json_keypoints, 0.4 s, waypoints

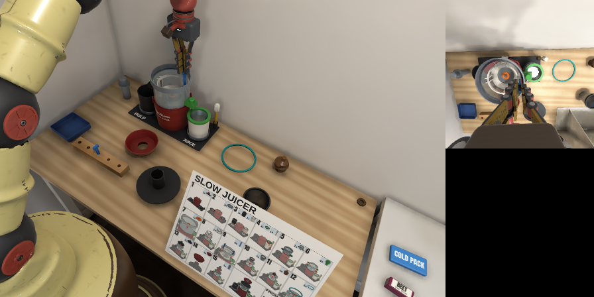R 753 16 301, 0 0 -100, -13 -99 0, 6. Base. Camera 8 -369 904, 61 17 -78, 37 -92 9
{"arm": {"points": [752.3, 15.9, 420.7, 754.3, 29.1, 300.7, 750.8, 2.9, 300.7]}, "base": [0.0, 0.0, 0.000]}

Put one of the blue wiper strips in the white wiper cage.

{"arm": {"points": [750.8, 16.6, 409.2, 753.6, 27.1, 289.2, 751.1, 7.0, 289.1]}}
